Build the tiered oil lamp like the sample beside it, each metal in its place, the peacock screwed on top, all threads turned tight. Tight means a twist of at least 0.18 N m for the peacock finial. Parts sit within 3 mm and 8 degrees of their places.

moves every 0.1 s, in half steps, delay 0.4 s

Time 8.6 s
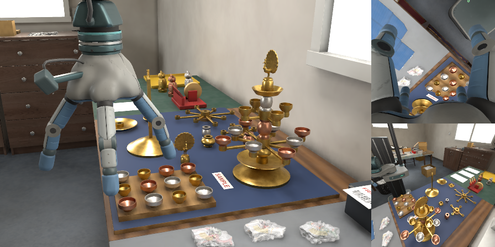C519 R469559377500600500480500598160t500407658i593500658m500593658r407500658e400476386

hold
R500494500
R500480500e500482500
R500464500e500464500
R500456500e500454500
R500460500e500456500
R500472500e503466499
R500488500
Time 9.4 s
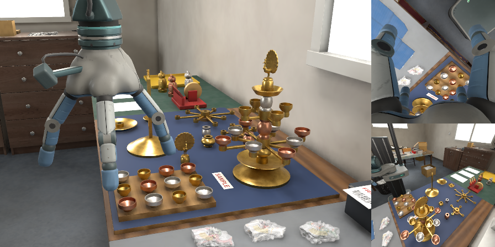C519 R469555377500600500479500598160t500407658i593500658m500593658r407500658e400475386

hold
hold
hold
hold
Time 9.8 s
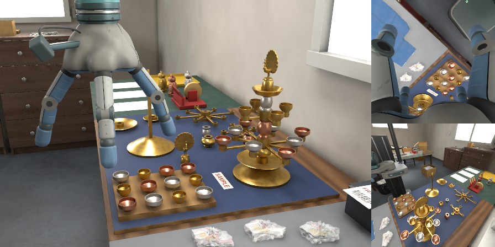C519 R469548377500600500479500598160t500407658i593500658m500593658r407500658e400466386

B498500500
B488500500
B472500500
B459500500
B454500500
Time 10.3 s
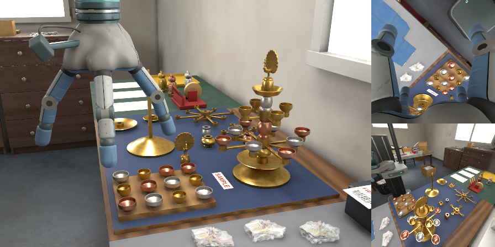C519 R469548377500600500480500598160t500407658i593500658m500593658r407500658e400466386

B458500500
B468500500
B484500500
B497500506
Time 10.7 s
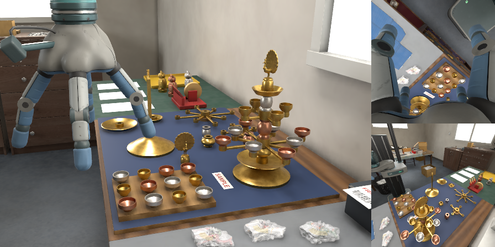C519 R462548375500600500479500598160t500407658i593500658m500593658r407500658e389466384

B501500518
B501500533
R496498502 B500500547
B500500558
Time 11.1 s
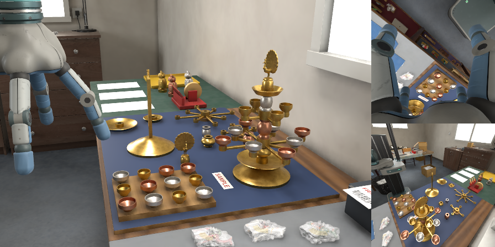C519 R444548371500600500480500598160t500407658i593500658m500593658r407500658e375466381

B500500565
B500500569
R499500502 B500500571
B500500570
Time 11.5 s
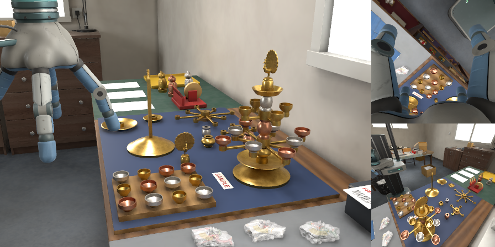C519 R448548383500600500471500596160t500407658i593500658m500593658r407500658e378466386

B500500565
B500500557
R501498498 B500500546
B500500533
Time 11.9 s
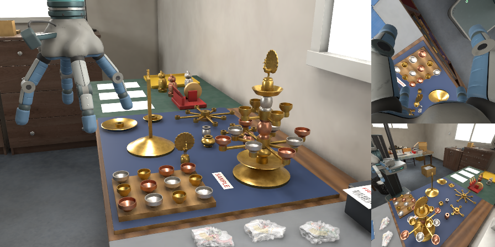C519 R450548409500600500452500588160t500407658i593500658m500593658r407500658e381466398

R501500498 B500500519
B503500506
R502500497 B513500499
B528500498
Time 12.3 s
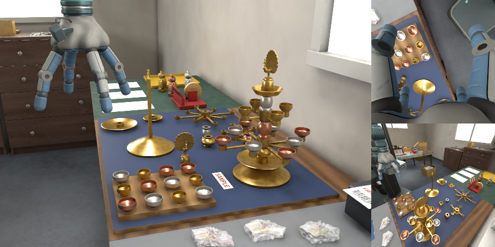C519 R447548432500600500437500577160t500407658i593500658m500593658r407500658e381466408

B542500499
R502502504 B550500500
B550500500
B545500500
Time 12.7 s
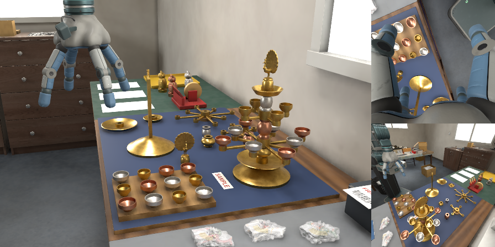C519 R447548437500600500434500575160t500407658i593500658m500593658r407500658e383466412

B535500500
B520500500
B507500496
B506500485
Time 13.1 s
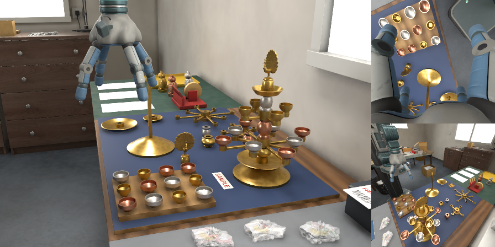C519 R463548451500600500434500575160t500407658i593500658m500593658r407500658e398466425

B514500469
B522499454
R504502500 B528498443
R500500496 B532498435
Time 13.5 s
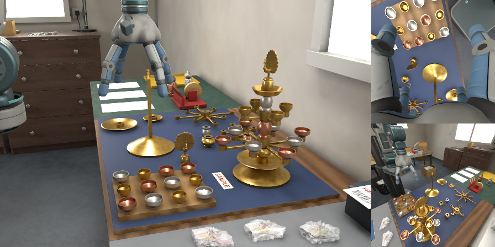C519 R471548457500600500434500576160t500407658i593500658m500593658r407500658e406466431

B534498433
B534498432
B533498435
B529498442
